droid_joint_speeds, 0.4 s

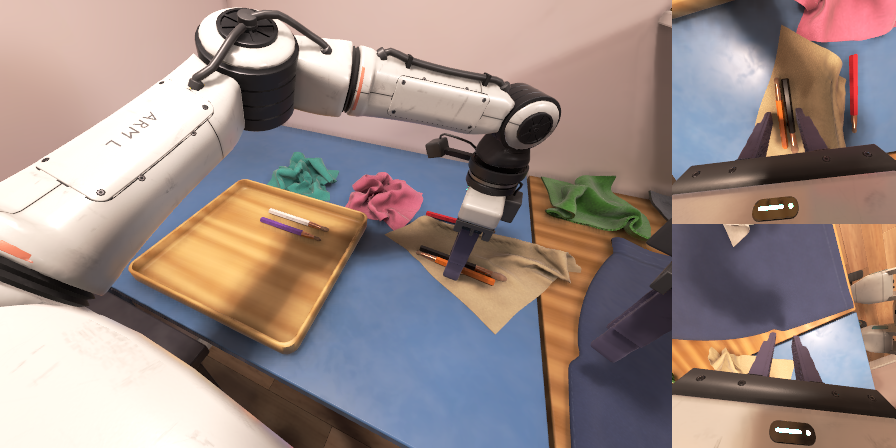R joints 121 35 -110 103 114 -84 -2, 436 -149 91, 0 0 -100, -90 44 0, 30. L joints 106 9 -112 70 112 -78 -32, 529 35 15, 0 0 -100, 100 4 0, 44. Torso joints 202. Base. Head 32 42. Camera 141 44 398, 63 39 -67, 53 -85 0

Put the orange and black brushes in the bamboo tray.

[0.00, 0.00, 0.00, 0.00, 0.00, 0.00, 0.00, 0.77, 0.00, 0.00, 0.00, 0.00, 0.00, 0.00, 0.00, 0.74, 0.000, 0.000, 0.000, 0.000, 0.00, 0.00]
